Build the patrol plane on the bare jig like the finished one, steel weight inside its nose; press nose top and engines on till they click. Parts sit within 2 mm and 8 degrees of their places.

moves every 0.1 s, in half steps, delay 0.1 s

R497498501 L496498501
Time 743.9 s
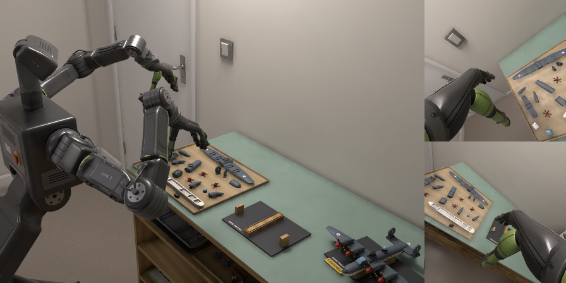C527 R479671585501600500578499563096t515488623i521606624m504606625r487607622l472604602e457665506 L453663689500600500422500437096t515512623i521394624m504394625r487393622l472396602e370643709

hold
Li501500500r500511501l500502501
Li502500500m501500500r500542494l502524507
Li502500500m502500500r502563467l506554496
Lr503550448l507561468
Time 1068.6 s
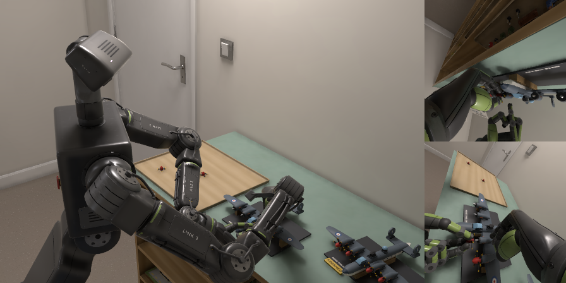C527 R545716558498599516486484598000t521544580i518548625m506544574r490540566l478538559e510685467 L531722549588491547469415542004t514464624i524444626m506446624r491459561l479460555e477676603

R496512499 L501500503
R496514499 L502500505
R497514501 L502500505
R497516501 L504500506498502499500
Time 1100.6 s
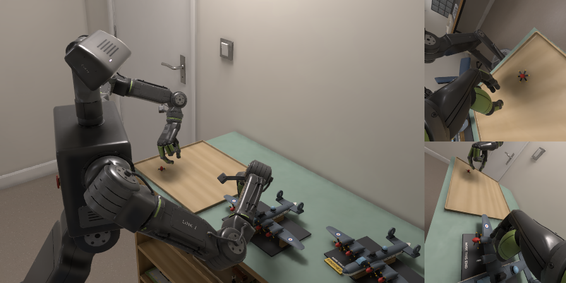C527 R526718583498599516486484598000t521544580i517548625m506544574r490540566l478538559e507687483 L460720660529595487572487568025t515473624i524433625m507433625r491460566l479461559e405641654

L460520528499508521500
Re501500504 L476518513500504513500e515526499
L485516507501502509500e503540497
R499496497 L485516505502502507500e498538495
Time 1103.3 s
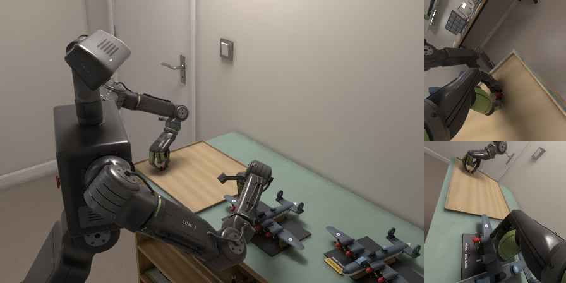C527 R526717583498599516486484598000t521544580i517548625m506544574r490540566l478538559e507687483 L452733666513598485577500564023t515472624i524434625m507434625r491460566l479461559e409654653

Lt500495500i500504500m500505500
Lt500496500m500505500
Lt500496500i500504500m500505500
Lt500500499i500504500m499500500
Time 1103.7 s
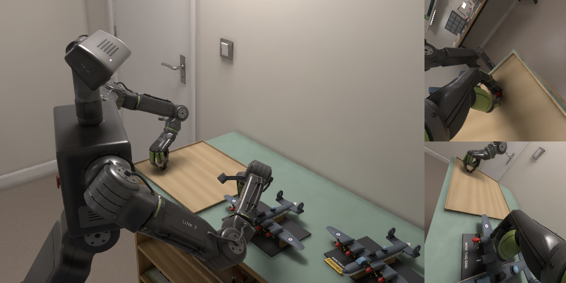C527 R526717583498599516486484598000t521544580i517548625m506544574r490540566l478538559e507687483 L452733666513598485577500564012t515467625i524438625m507441626r491460566l479461559e409654653

Lt500500499i500504500
Li500505500
Li500506500
Li500506500
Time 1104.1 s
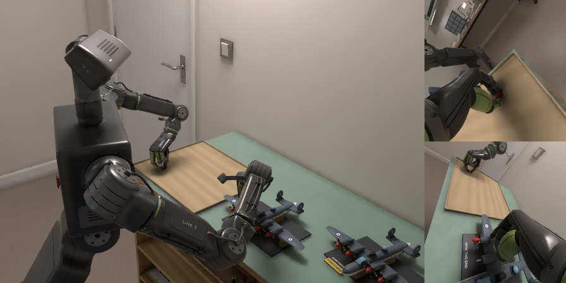C527 R526717583498599516486484598000t521544580i517548625m506544574r490540566l478538559e507687483 L452733666513598485577500564012t515468624i524441626m506441625r491460566l479461559e409654653

Li499502499m500501500
Lt501495499i499503498m500502499r500500499l500500499
Lr500500497l500500497
hold
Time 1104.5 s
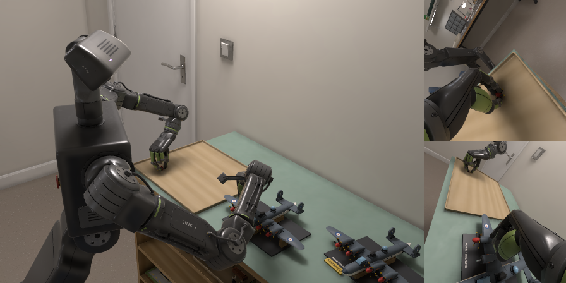C527 R526717583498599516486484598000t521544580i517548625m506544574r490540566l478538559e507687483 L452733666513598485577500564011t514469624i524442626m506442625r491460565l478461559e409654653

Lr500500497
Lr499499498l501499498
hold
hold
L499496497
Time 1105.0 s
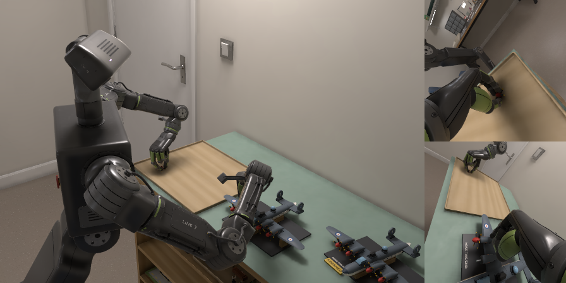C527 R526717583498599516486484598000t521544580i517548625m506544574r490540566l478538559e507687483 L452733666513598485577500564011t514468624i524443625m506443625r490459561l479460555e409654653

L499492497
L499490497
L499490497
L499492497
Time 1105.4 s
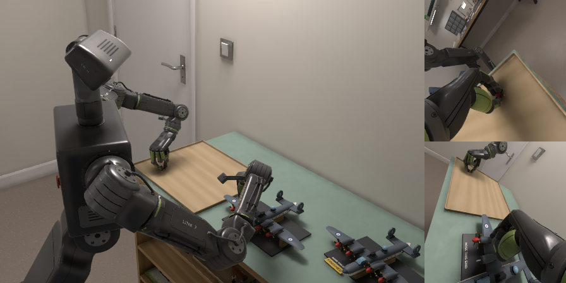C527 R526717583498599516486484598000t521544580i517548625m506544574r490540566l478538559e507687483 L452732666513598485577500564011t514468624i524443625m506443625r490459561l479460555e409654653

hold
hold
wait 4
R503494492 L499490497
R505490487 L499480496
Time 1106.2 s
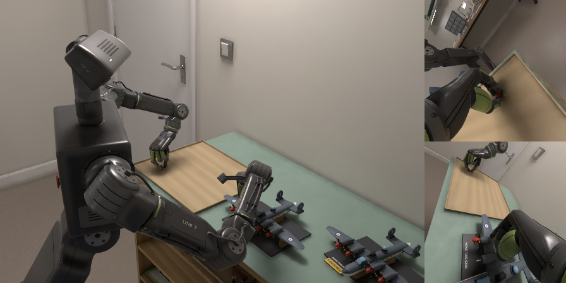C527 R526717583498599516486484598000t521544580i517548625m506544574r490540566l478538559e507687483 L452732666513598485577500564011t514468624i524443625m506443625r490459561l479460555e409653653

R513488475 L503462491503500499500
R519492466 L509448480507502498500
R522494463 L524436458515504495500
R521498465 L538434435524508492500
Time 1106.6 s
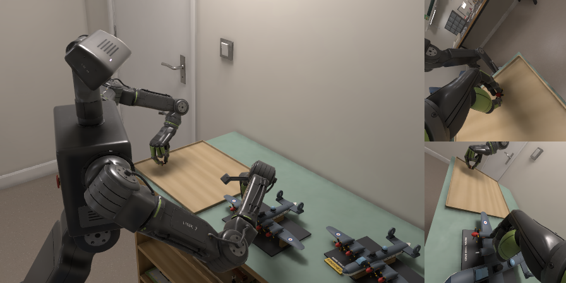C527 R530716578498599516487484598000t521544580i517548625m506544574r490540566l478538559e508687478 L453723664514598488578497563011t514468624i524443625m506443625r490459561l479460555e404649653

R517500472 L554444411535512487500
R509502482 L565460392542514483500
R503500491 L571476381544516480500
L572492377544516478500
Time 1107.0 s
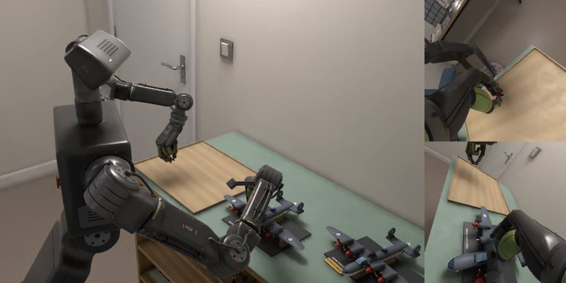C527 R532716573498599516486484598000t521544580i517548625m506544574r490540566l478538559e508687476 L466713645524596514581472551011t514468624i524443625m506443625r490459561l479460555e406648654

L572500377545516476500
R498498499 L572502379543516475500e617550483
L572502379544516473500e635554468
L570502379543516471500e648546450
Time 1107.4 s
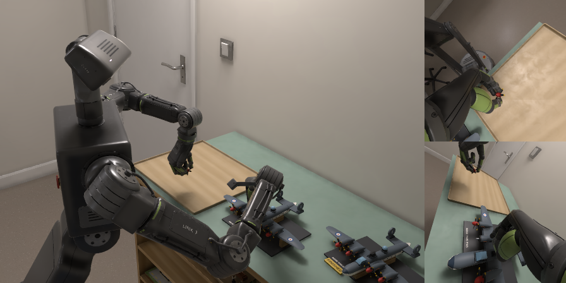C527 R533716573498599516486484598000t521544580i517548625m506544574r490540566l478538559e509687476 L482713620544581539578444528011t514468624i524443625m506443625r490459561l479460555e430659650

L570502379541516468500e659522432
L569502380539516468500e666492413
L568504382538516467500e664472389
L570506385536516464500e651460366
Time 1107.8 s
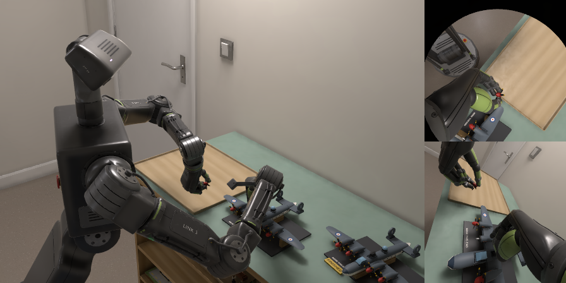C527 R533716573498599516486484598000t521544580i517548625m506544574r490540566l478538559e508687476 L496713598563558553567425502011t514468624i524442625m506443625r490459561l479460555e456661638

L569508387535516464500e630456347
L564512394532516465500e596478348
L554520411525514471500
L541528434519510477500
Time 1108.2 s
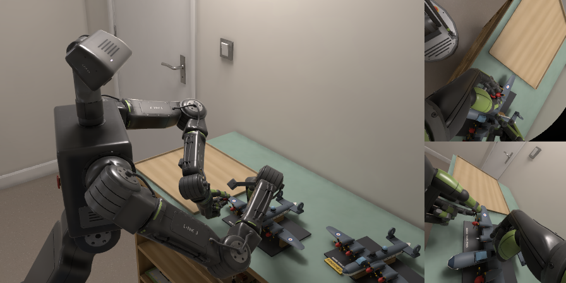C527 R533716573498599516486484598000t521544580i517548625m506544574r490540566l478538559e508687476 L513714572581520555541413472011t514468624i524443625m506443625r490459561l479460555e485655600

L526534463511508487500
L516536485505504493500e498534471
L508526496501502498500e494526494
L502516501500502500500
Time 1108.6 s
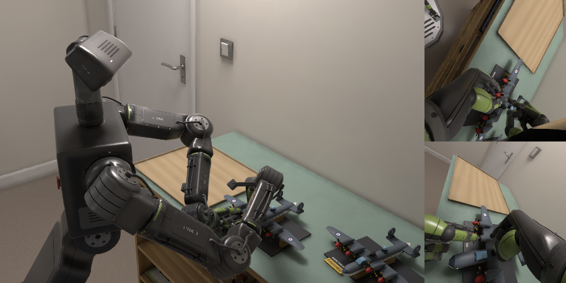C527 R533716573498599516486484598000t521544580i517548625m506544574r490540566l478538559e508687476 L519720565584508553531412464011t514468624i524442625m506443625r490459561l479460555e486662592

L499506502
hold
hold
hold
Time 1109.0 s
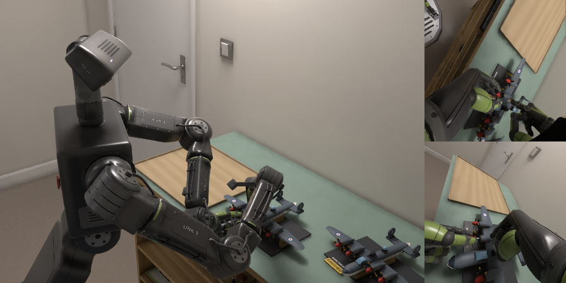C527 R533716573498599516486484598000t521544580i517548625m506544574r490540566l478538559e508687476 L520722565585508553531412463011t514468624i524442625m506443625r490459561l479460555e486662592

hold
hold
R497498501 L497498503
hold
hold
R497498501
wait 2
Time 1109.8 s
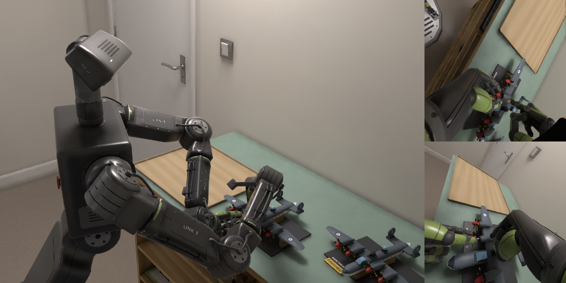C527 R533716573498599516486484598000t521544580i517548625m506544574r490540566l478538559e508687476 L520722565585508553531412463011t514468624i524442625m506443625r490459561l479460555e486662592

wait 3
R498504499 L500500500
R498512499 L500502500
R498516499 L500502500501500498500
R497516501 L502502501
R497516501 L503500503
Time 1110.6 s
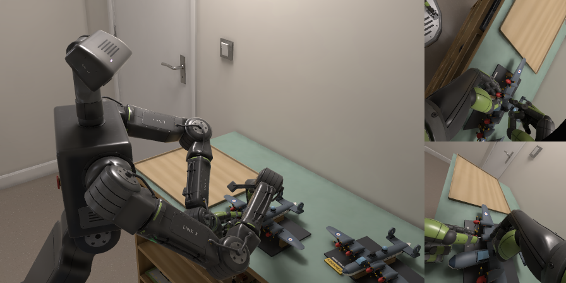C527 R533719573498599516486484598000t521544580i517548625m506544574r490540566l478538559e508688476 L520723565585508553531412463011t514468624i524442625m506443625r490459561l479460555e486662592

R498522499 L503498503
R499530497 L504498506
R499536497i499502501
R498538495i499503501 L505500504
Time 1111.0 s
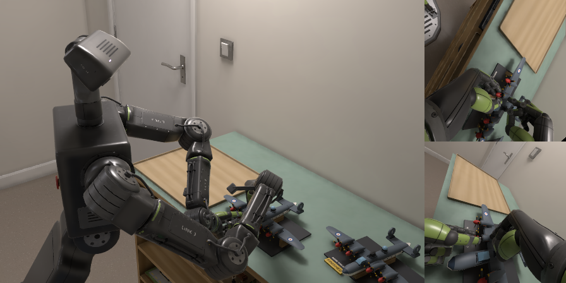C527 R533719574499598518486482597000t521544580i518545624m506544574r490540566l478538559e507688477 L521723566585507553530412463011t514468624i524442625m506443625r490459561l479460555e486662592

L507498505
L506498506
Ri499505502 L508498507r500500499
R498540493 L514498509
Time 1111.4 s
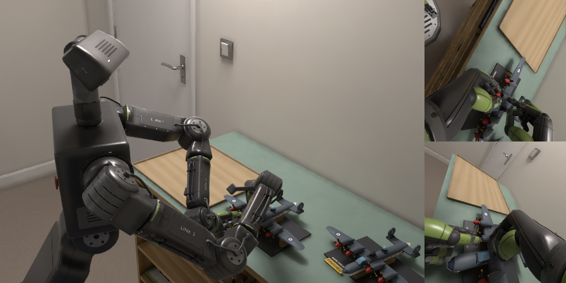C527 R533719574499598518486482597000t521544580i518545623m506544574r490540566l478538559e507688477 L521723566585507553531412463007t515465624i524443625m506443624r490459561l479460555e486662593

R500542494i499506502 L517498511t500499500
R499544496i499505502 L521498512
R499546496i499506502 L524498515
R499550496i498507502 L530498517
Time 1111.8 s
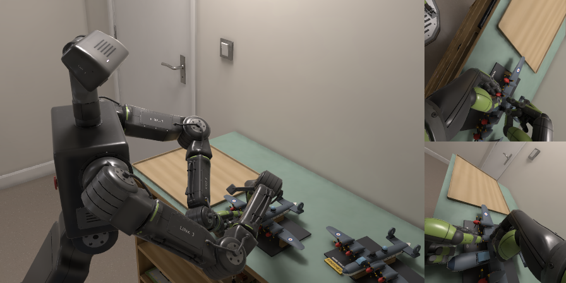C527 R533719574499598519486481597000t521544580i518545624m506544574r490540566l478538559e507688477 L522723567585508553531412463006t515464624i524443625m506443624r490459561l479460555e486662593

R498552493i498508502 L532498518
R499552496i498509503
Ri498508502
R499548497492500504500i499507502 L520498514
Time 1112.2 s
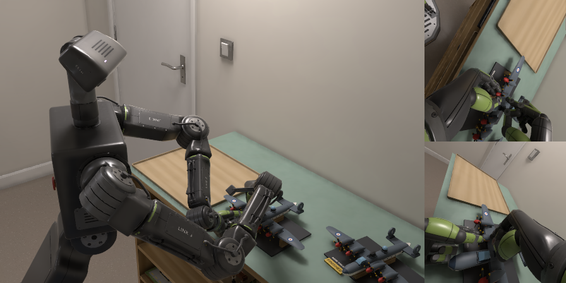C527 R533720574500598519486481597000t521544580i517546624m506544574r490540566l478538559e507689477 L523723567585508553531412463006t515464623i524443625m506443624r490459561l479460555e486661594

R499542497i498508502 L512498507
R499536497 L505498504
R499530496 L500498500
R499524496i498509503 L498500499
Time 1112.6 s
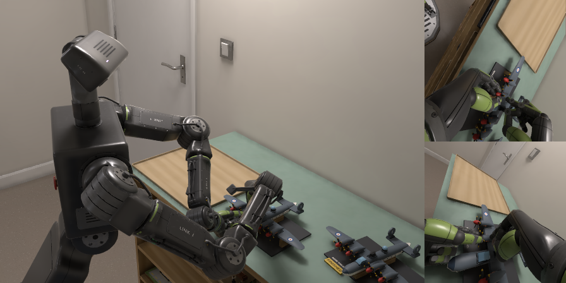C527 R533720574499598518486482597000t521544580i518545623m506544574r490540566l478538559e507689477 L523723567585507553531412463006t515464623i524443625m506443624r490459561l479460555e486662593

R499516496
R499516496i498510503 Lm500501500
Ri498510503 L500498500
Ri498510503
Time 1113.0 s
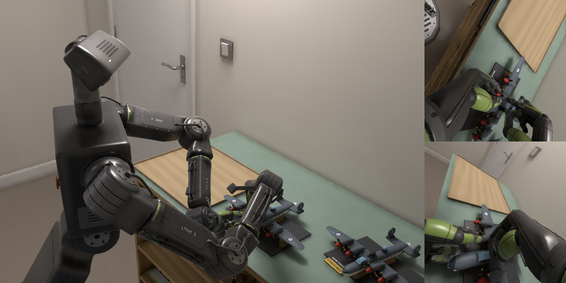C527 R533719574498599517487483598000t521544580i517547624m506544574r490540566l478538559e507688476 L522723567585507553531412463006t515464624i524443625m506443625r490459561l479460555e486662593

hold
R499516497
R499512497
R498508499 L498498499
R498500499i498509502
R498492499i498509502
R497486501i499503501
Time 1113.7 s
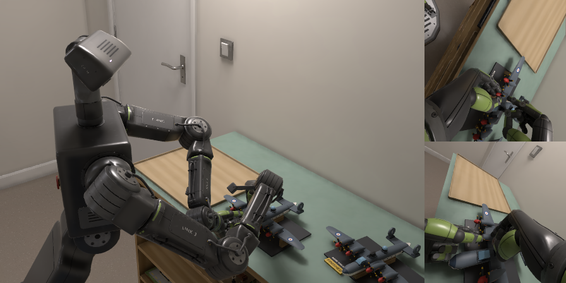C527 R533719573498599516487484598000t521544580i516556627m506544574r490540566l478538559e508688476 L522723567585507553531412463006t515464624i524443625m506444625r490459561l479460555e486662593

R497486501i500496499
Ri502489497
Ri501494499
Ri501496499
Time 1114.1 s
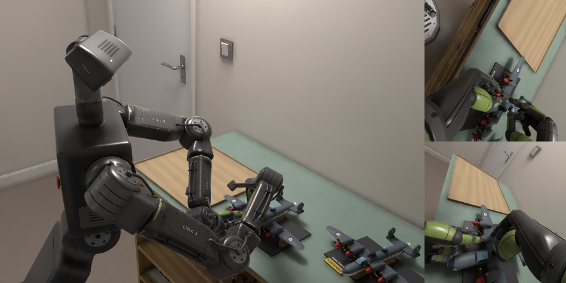C527 R533717573498599516487484598000t521544580i517549625m506544574r490540566l478538559e508687476 L522723567585507553531412463006t515464624i524443625m506444625r490459561l479460555e486662593

hold
hold
hold
R496502499
R496506499
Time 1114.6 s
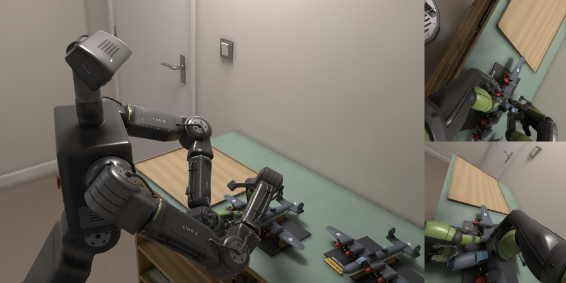C527 R533717573498599516487484598000t521544580i518548625m506544574r490540566l478538559e508687476 L522723567585507553531412463006t515464624i524443625m506444625r490459561l479460555e486662593

R498512499
R498514499
R498512499
R499516497 L500500500
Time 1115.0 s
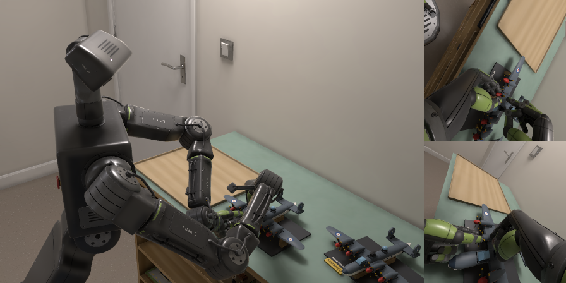C527 R533719574498599516487483598000t521544580i518547624m506544574r490540566l478538559e507688476 L522723567585507553530412463006t515464624i524443625m506443625r490459561l479460555e486662593

R499520497
L502502501
Ri499502501 L504502501
L504502501t500498500i499503500
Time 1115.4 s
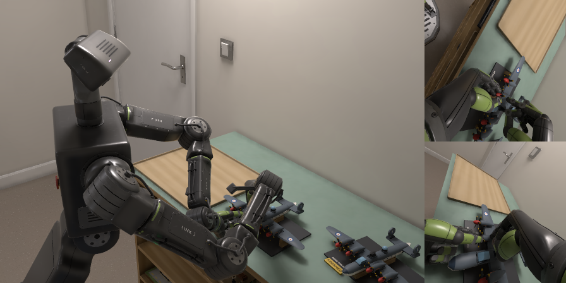C527 R533719574498598517487483598000t521544580i518546624m506544574r490540566l478538559e507688476 L522723567585507553530412463006t515464624i524444625m506444625r490459561l479460555e486662593

Ri499503501
L502500501m500501500
L502498501t500497499
R499518497i499504501 L502498501
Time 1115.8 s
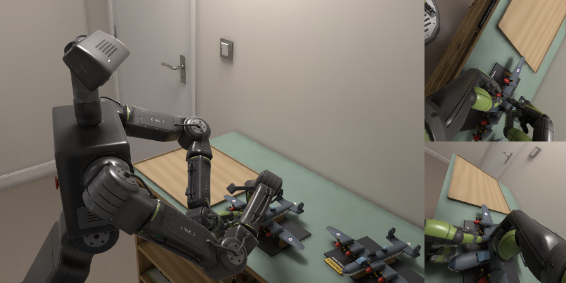C527 R533719574498598517487483598000t521544580i517546624m506544574r490540566l478538559e507688476 L522723567585507553531412463005t515464624i524444626m506444625r490459561l479460555e486662593

R499514497
hold
R499512497
Ri499505502
hold
Ri499506502
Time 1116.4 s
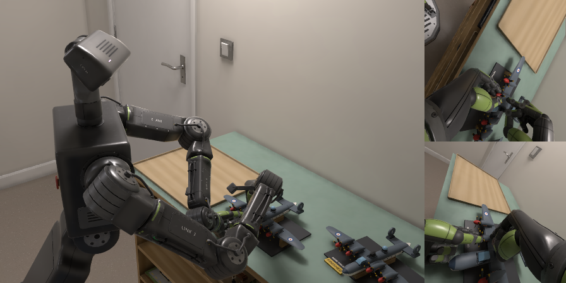C527 R533719574498599517487483598000t521544580i517546624m506544574r490540566l478538559e507688477 L522723567585507553531412463005t515464624i524444626m506444625r490459561l479460555e486662593

R499508496 L500498500
R499504496i499505501 L498498499
R499496497i499505501
R498490499i499503501
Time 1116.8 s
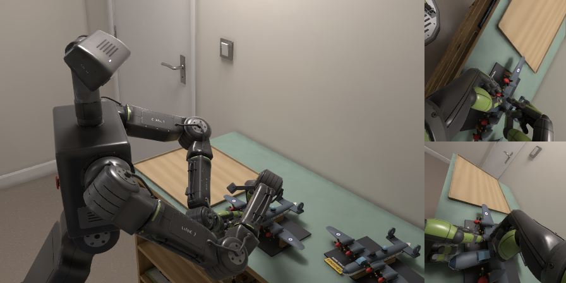C527 R533719573498599516487484598000t521544580i517549625m506544574r490540566l478538559e507688476 L522723567585507553531412463005t515464624i524444626m506444625r490459561l479460555e486662593

R498486499
R498486499i500496499
R498490499i501496499 Li500502499
hold
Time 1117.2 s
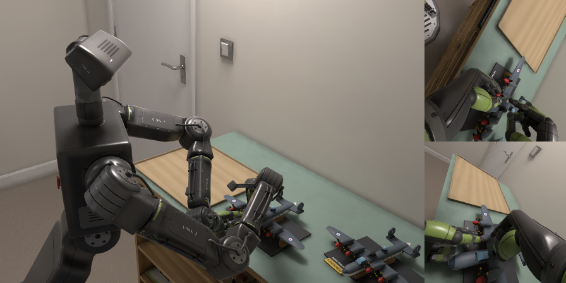C527 R533717573498599516487484598000t521544580i517550625m506544574r490540566l478538559e508687476 L522723567585507553531412463005t515464624i524444626m506444625r490459561l479460555e486662593

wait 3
Lt500499500i500501500
Lt500501500i500501500
Lt500502500i500498500m500498500
Lt500504500i500495500m500495500
Lt500508500i500488499m500490500r500500501l500500501
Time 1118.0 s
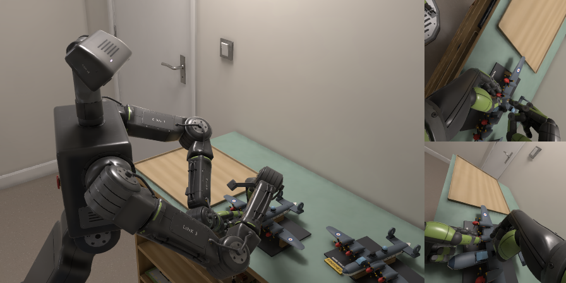C527 R533717573498599516487484598000t521544580i517548625m506544574r490540566l478538559e508687476 L522723567585507553530412463009t515466624i524442626m506442625r490459561l479460555e486662593

Li500488499r500500502l500501502
Li499489500m500494501r500500503l500501503
Li499493500
R498494499 Lr500500502l500500502
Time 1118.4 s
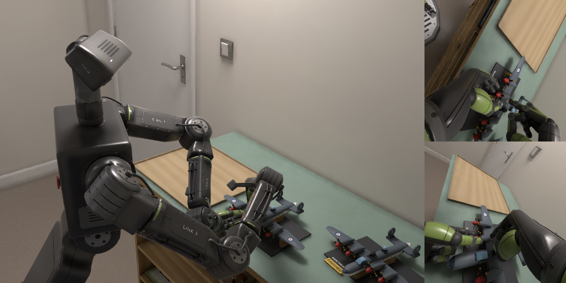C527 R533717573498599516487484598000t521544580i517548625m506544574r490540566l478538559e508687476 L522723567585507553531412463026t515473624i524430625m506434625r490459563l478461558e486662593

R498488499 Li500499500r500500502
R502474494 L496498499i500503501l500500501
R512458485 Li500504501
R528448470 L494498498i500504501r500500501l501500501
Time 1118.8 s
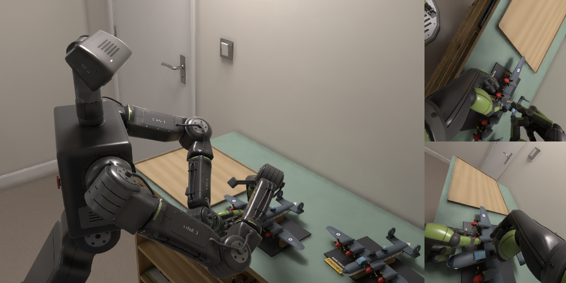C527 R534712572498599516487484598000t521544580i517548625m506544574r490540566l478538559e510685475 L522723567585507553531412463026t515473624i524430626m506433625r490459565l478461559e486662593

R547446453 L491498495i500504500
R563454438 L488498491
R576470426 L486498491
R574484425 L484500490i500500499
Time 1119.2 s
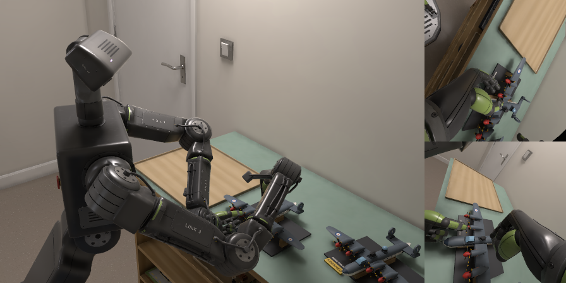C527 R545703561498599516487484598000t521544580i517548625m506544574r490540566l478538559e513681471 L520723566585507553531412463025t515473624i524434626m506433625r490459566l479461560e486663592

R564492436 L483500488i500499500e497512497
R548498451 L486494491i500499500e496512499
R531498469 L492486497
R514498484 L497472503497496501500
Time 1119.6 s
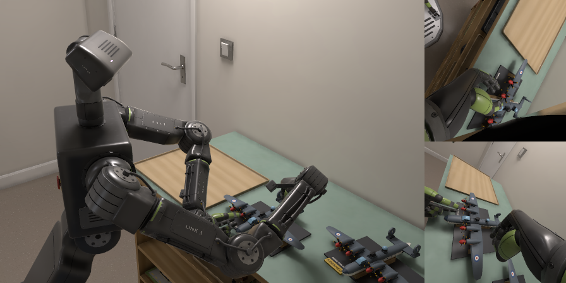C527 R558702548498599516487484598000t521544580i517548625m506544574r490540566l478538559e515677465 L518722563585507553531412463025t515473624i524433625m506433625r490459566l479461560e485665592

L495458507496490505500
L496446516491482512500e506464519
L496440524485470518500e508444524
L495444532479458522500e507434528
